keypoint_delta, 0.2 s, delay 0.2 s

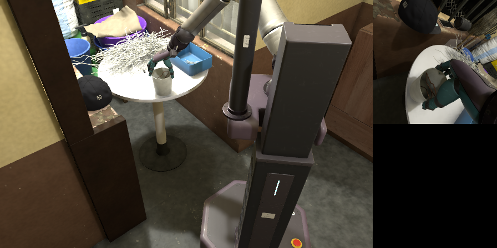R -129 804 1183, 0 100 0, -97 0 23, 90, tips 15 -3 125, 21 103 125, 4 101 125, -12 98 122, -28 96 107. Camera 1629, -1 69 73, 100 2 0

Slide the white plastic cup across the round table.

R522496527486500503514500496t499506501i499495502m500499500r500500500l500502499
